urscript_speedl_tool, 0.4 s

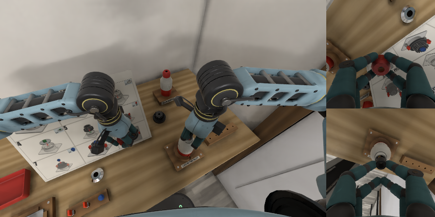R 100 393 185, 0 100 0, 67 0 74, 14, tips 18 -14 130, 19 16 131, -19 6 127, -19 -6 127. L -135 423 192, 0 100 0, -97 0 24, 10, tips 19 14 129, 19 -12 129, -19 -13 129, -19 14 129. Base. Head -6 53. Camera 1323, 0 80 60, 100 0 0

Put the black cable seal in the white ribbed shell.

speedl(in_tool([0.002, -0.001, 0.023, -0.03, -0.03, 0.00]), a=5) # right
rq_move(254) # right
set_thumb([0.000, 0.000, 0.000]) # right
set_index([0.000, 0.000, 0.000]) # right
set_middle([0.000, 0.000, 0.000]) # right
set_ring([0.000, 0.000, 0.000]) # right
speedl(in_tool([0.000, 0.000, 0.000, 0.00, 0.00, 0.00]), a=5) # left
rq_move(255) # left
set_thumb([0.000, 0.000, 0.000]) # left
set_index([0.000, 0.000, 0.000]) # left
set_middle([0.000, 0.000, 0.000]) # left
set_ring([0.000, 0.000, 0.000]) # left
set_base([0.000, 0.000, 0.000])
set_head([0.00, 0.00])
